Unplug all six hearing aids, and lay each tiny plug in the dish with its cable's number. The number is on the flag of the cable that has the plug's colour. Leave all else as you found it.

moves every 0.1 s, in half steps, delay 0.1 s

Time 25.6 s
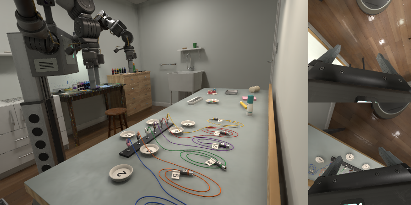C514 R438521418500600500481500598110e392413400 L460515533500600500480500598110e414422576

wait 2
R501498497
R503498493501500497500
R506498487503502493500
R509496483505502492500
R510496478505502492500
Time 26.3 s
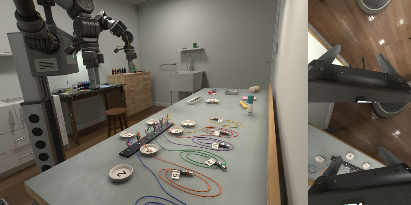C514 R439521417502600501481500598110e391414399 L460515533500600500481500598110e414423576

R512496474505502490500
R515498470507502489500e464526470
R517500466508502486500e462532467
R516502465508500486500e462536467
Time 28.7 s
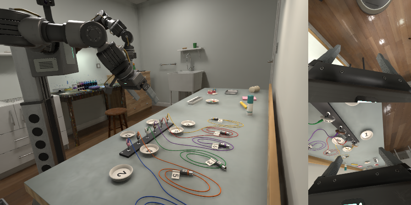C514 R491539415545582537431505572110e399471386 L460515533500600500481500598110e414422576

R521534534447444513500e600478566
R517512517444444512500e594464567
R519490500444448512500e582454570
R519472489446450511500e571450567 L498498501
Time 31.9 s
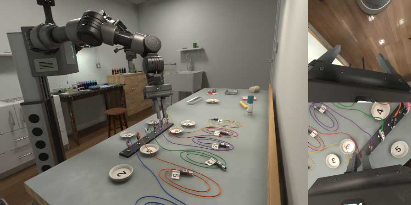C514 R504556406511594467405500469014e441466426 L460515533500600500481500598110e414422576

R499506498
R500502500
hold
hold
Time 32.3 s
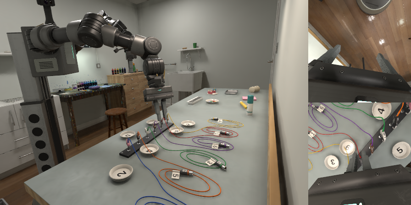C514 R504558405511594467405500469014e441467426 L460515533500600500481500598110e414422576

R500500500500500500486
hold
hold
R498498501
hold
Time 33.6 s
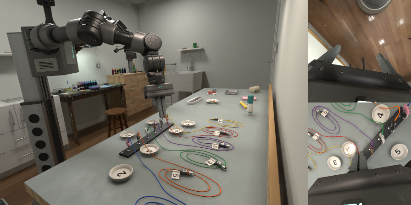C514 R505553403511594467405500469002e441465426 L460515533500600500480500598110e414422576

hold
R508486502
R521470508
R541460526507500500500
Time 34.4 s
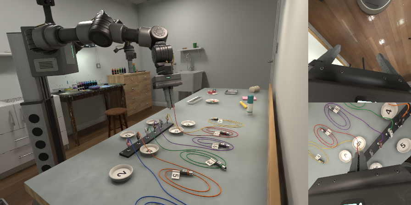C514 R515546411510596474405502469002e449467444 L460515533500600500481500598110e414422576

R489526556513500499500
R471526545513500499500
R453528542513498499500
R430532539515498498500
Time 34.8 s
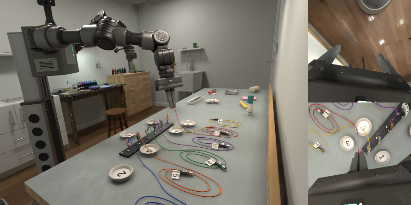C514 R515551424511598482405505469002e448468443 L460515533500600500481500598110e414422576

R413532526518498499500
R403528509518498499500
R418536496513500499500
R442548493509500499500
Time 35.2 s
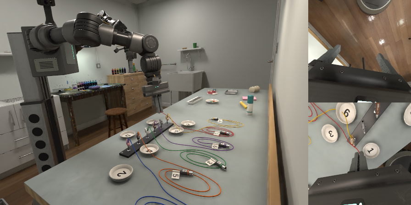C514 R500558430513599492406510468002e437467419 L460515533500600500480500598110e414422576

R474548495
R492536498
R500518500
hold
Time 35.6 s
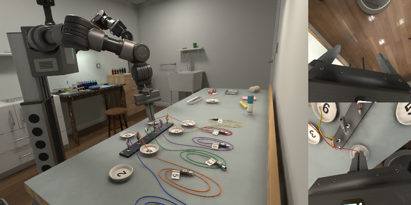C514 R493566428514599496406512469002e431472412 L460515533500600500481500598110e414422576

hold
R497500499
hold
hold
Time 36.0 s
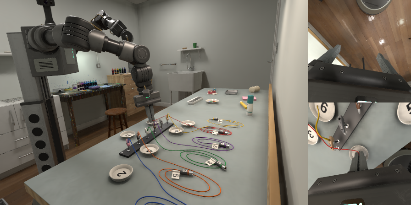C514 R493567428514599496406512469002e432472412 L460515533500600500481500598110e414422576

hold
hold
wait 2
R501498502
R498488501
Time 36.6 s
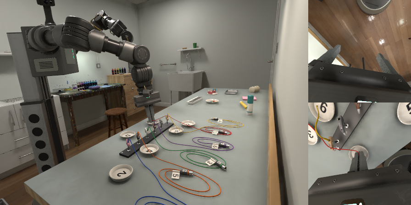C514 R493567428514599496406512469002e431472412 L460515533500600500481500598110e414422576

R499474505
R505458516
R512452532
R524460548
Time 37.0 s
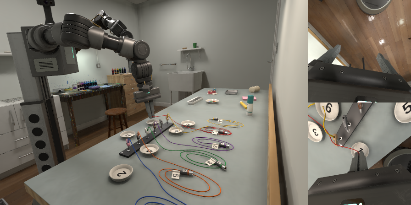C514 R493561430514599496406512469002e431470412 L460515533500600500481500598110e414422576

R533474559e538484547
R533500555e538496552
R528522544
R506534506
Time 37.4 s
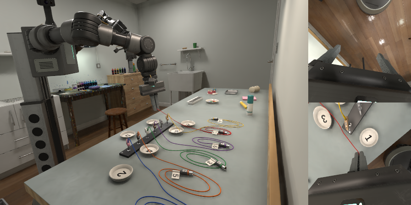C514 R499558441513599496406511469002e437467420 L460515533500600500480500598110e414422576

R484532470
R469518444
R464506440
R469506449
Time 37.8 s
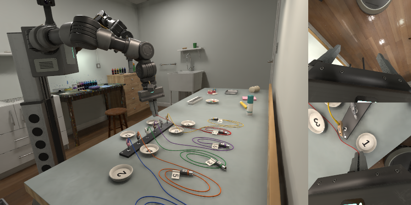C514 R496563435514599496406512469002e436470418 L460515533500600500481500598110e414422576

R480516463
R490520480
R498518492
hold
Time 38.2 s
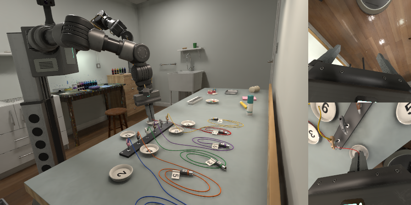C514 R493566428514599496406512469002e432471412 L460515533500600500480500598110e414422576

hold
hold
R500500500
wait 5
R501500502500500500512
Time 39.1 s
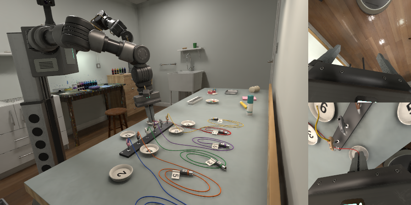C514 R493567428514599496406512469002e432472412 L460515533500600500481500598110e414422576

hold
hold
hold
R498490501
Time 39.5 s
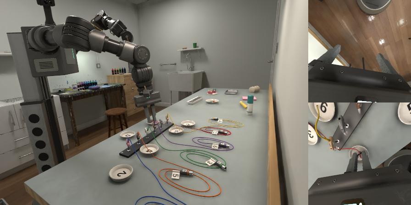C514 R493567428514599496406512469014e432472412 L460515533500600500481500598110e414422576

R496474500
R493450497497500499500
R488426488491498501500
R487418466485498502500
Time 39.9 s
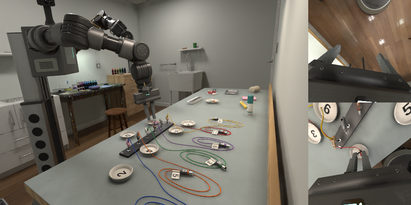C514 R492562428514599495406512469014e431470411 L460515533500600500481500598110e414422576

R489436434480496502500
R491462407478496502500e487474487
R495484394478496502500e487486487
R497494390479496501500e487492487
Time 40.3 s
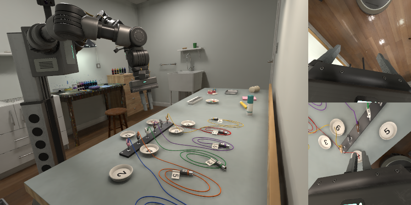C514 R490549417513598483406507465014e428463407 L460515534500600500480500598110e414422576

R495502391479496501500
R497504402482498501500
R499510417488498500500
R500516437493500500500
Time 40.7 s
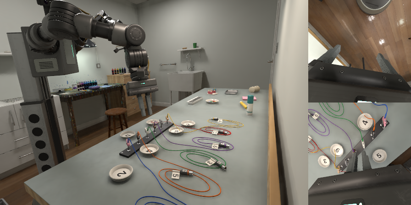C514 R489549395513595471407501462014e425462405 L460515533500600500481500598110e414422576

R502520464
R502516485
R502508496
hold
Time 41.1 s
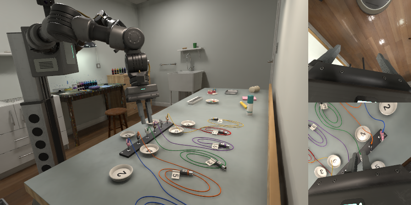C514 R490553386513594468407500462014e425465404 L460515533500600500480500598110e414422576

hold
hold
R499508498
R500518496
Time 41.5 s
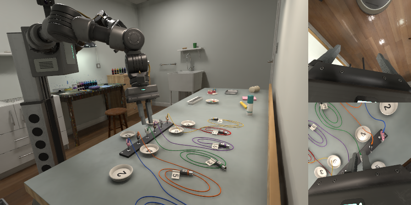C514 R490553386513594468407500462014e425465405 L460515533500600500481500598110e414422576

R501522495
R501518495
R501512497
hold
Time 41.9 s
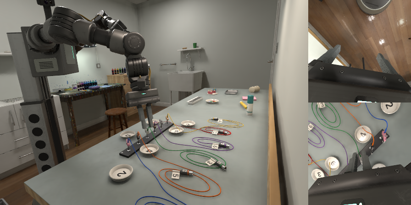C514 R490557385513594468407500462014e426467405 L460515533500600500481500598110e414422576

R500502500
hold
R501500502500500500486
R501498502
hold
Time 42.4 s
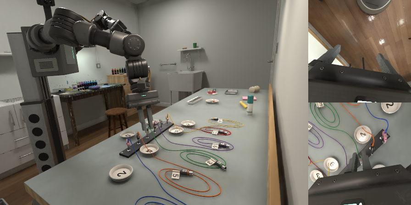C514 R490558385513594468407500462014e426468405 L460515533500600500481500598110e414422576

hold
hold
R501494497
R501490495
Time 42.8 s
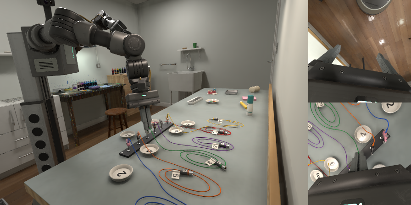C514 R490558385513594468407500462002e426468405 L460515533500600500480500598110e414422576

R502486492
R504482491
R502478492
R501480495
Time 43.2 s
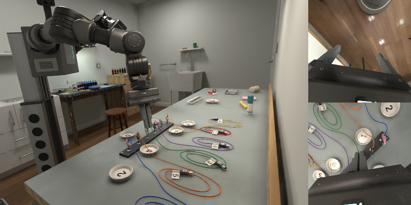C514 R491555383513594468407500462002e426467405 L460515533500600500481500598110e414422576

hold
hold
hold
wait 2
Re495518496 Le500500500
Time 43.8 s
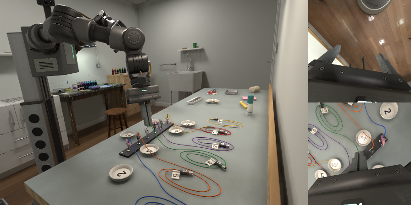C514 R491553383513594468407500462002e426466405 L460515533500600500481500598110e414422576

Re494530494
Re491532493
Re492526495
Re496526498
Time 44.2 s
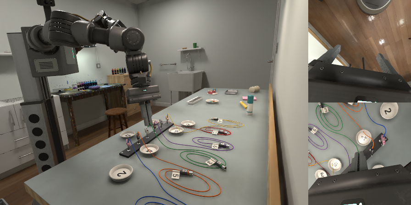C514 R491553383513594468407500462002e425470404 L460515533500600500481500598110e414422576

Re497526499
Re495528499
Re495524499
Re496526500
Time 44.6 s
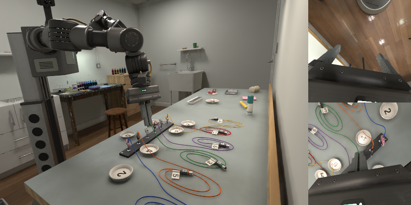C514 R491553383513594468407500462002e424475404 L460515533500600500481500598110e414422576

Re499524503
Re497524502
Re498528504
R502498499e499526505
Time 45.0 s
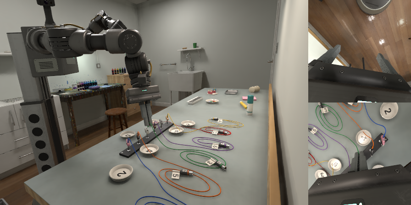C514 R491553383513594468407500462002e423480404 L460515533500600500481500598110e414422576

R512490497
R527480498
R557472501502500496500
R580470506504500491500
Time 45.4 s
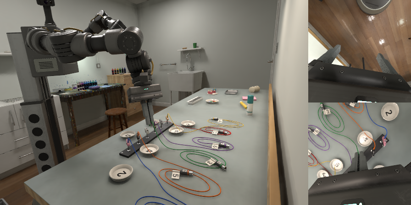C514 R493552382513594469407500462002e425482407 L460515533500600500481500598110e414422576

R590478514504498488500
R588488519505498485500e564468587
R583500522505498485500e554474582
R576508529506498487500e531492551
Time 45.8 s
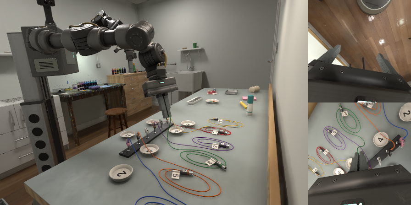C514 R510547385519594473408508462002e438475422 L460515533500600500480500598110e414422576

R570516535505496490500
R569518545506498487500e501548513
R568522559507498484500e501560521
R561524578509498483500e493578520
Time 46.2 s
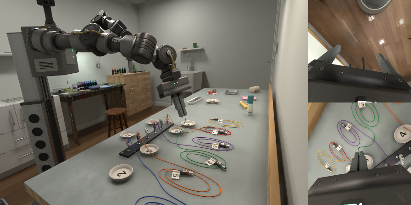C514 R524550392527594478410517460002e442477429 L460515533500600500481500598110e414422576

R545524590509498483500e486586515
R516526593509498483500e471602501
R490530592510496485500e454610493
R482542567507496489500e462584495
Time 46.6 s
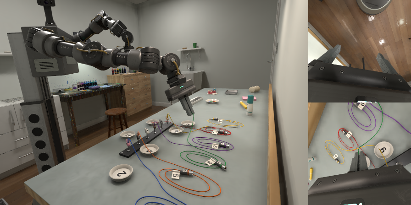C514 R533555409537591484413529461002e440494433 L460515534500600500480500598110e414422576

R496552535e486538508
R510546513e506506517
R512534504e512492516
R509516499e508492509
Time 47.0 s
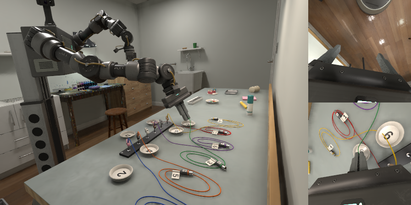C514 R531564418542590487415534460002e435505434 L460515533500600500481500598110e414422576

hold
hold
hold
hold
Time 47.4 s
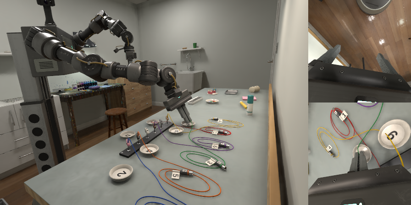C514 R533566418542590487415534460002e437504435 L460515533500600500481500598110e414422576

R500500500500500500512
hold
hold
hold
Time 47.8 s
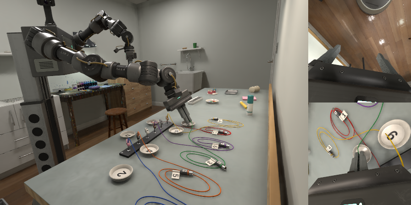C514 R533566418542590487415534460009e437504435 L460515533500600500480500598110e414422576

R497494502
R490480503
R480462505501502502500
R463438501499502505500
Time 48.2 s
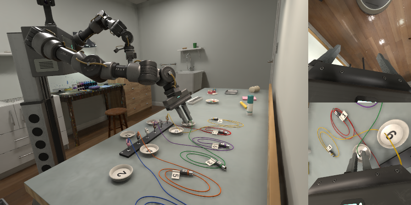C514 R532565418542590487415534460014e436505434 L460515533500600500480500598110e414422576

R444428489495504508500
R432436464495506510500
R424458443494506513500
R422476432493506516500e486504480 L500500500
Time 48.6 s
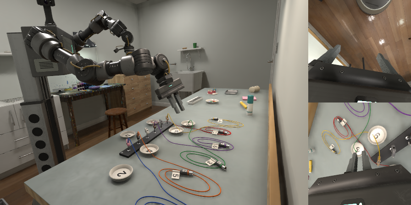C514 R522552416538591484413530462014e431508429 L460515533500600500481500598110e414422576

R422486428493506516500e488514491
R424492424493508516500e488520500
R423496422491508517500e488526507
R424500424491508517500e485530509
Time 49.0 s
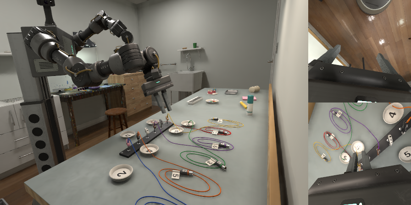C514 R507548401529593478409520465014e428510426 L460515533500600500481500598110e414422576

R422502421491508517500e480532502
R425502421493508516500e474530495
R425504421493506516500e467528485
R425504421492506514500e462524476
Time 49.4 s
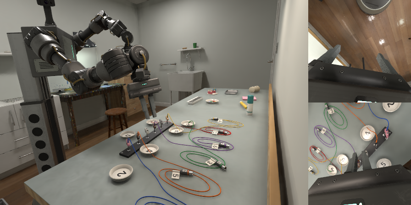C514 R492548385518594472405508469014e424516427 L460515533500600500480500598110e414422576

R429506424493506511500e463516469
R442510434
R457514449
R477518469
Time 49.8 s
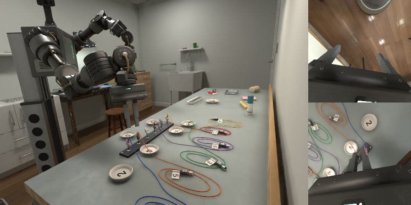C514 R478550370510594467404500472014e417520421 L460515533500600500481500598110e414422576

R492516484
R500510496
hold
hold
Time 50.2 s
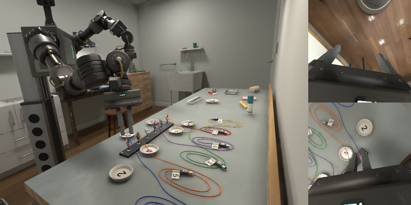C514 R475553365510594467404500472014e414520417 L460515533500600500480500598110e414422576

hold
hold
hold
hold
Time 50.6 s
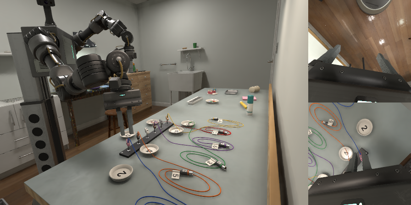C514 R475553366510594467404500472014e414520417 L460515533500600500480500598110e414422576

hold
hold
R501508497
R503518493
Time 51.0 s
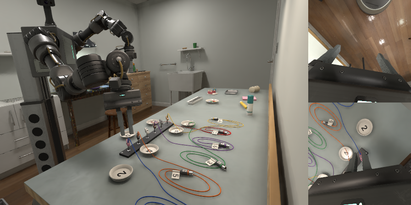C514 R475553366510594467404500472014e414520417 L460515533500600500481500598110e414422576

R502522492
R502518492
R501510495
R501506497
